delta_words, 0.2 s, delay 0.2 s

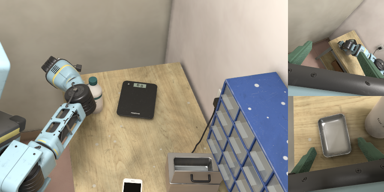R -241 1268 1167, 47 86 19, 38 0 -93, 100. L -698 835 1064, 66 50 56, 75 -39 -53, 110. Camera 1296, 4 74 67, 100 -5 0

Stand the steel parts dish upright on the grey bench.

R left 19 up 63 near 8 L right 0
